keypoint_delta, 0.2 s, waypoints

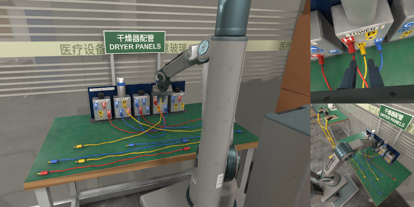R 36 403 1105, -7 86 51, 99 1 13, 20. Camera 535, 0 36 93, 100 -1 0

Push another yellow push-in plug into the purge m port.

R529498473522501510531501492
